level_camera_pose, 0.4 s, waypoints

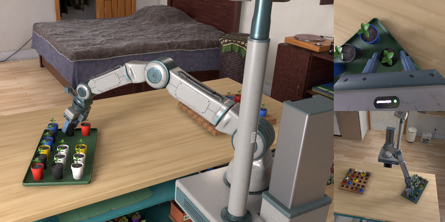R -391 736 1489, -43 87 24, 49 1 87, 52. Base. Camera 779, 1 40 92, 100 -3 0
R402684622457587524549501587052 B500500500

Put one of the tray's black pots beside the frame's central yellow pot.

R402684622457587524549501587012 B500500501
